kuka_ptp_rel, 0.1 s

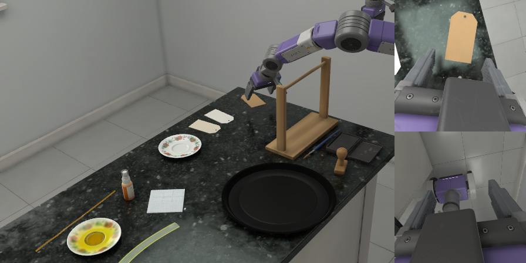R joints -4 34 0 98 -25 52 20, 484 -173 164, 0 0 -100, 0 -100 0, 94. L joints 25 62 14 61 -9 29 -46, 683 291 59, 51 -24 -83, -43 -90 0, 84. Torso joints 329. Camera -374 1650 940, 62 -60 -51, -73 -68 -9

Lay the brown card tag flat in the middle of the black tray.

L: PTP_REL {A1 -0.47, A2 2.12, A3 -0.03, A4 -2.89, A5 -0.05, A6 0.75, A7 -0.11}
L: GRIP(75.9)
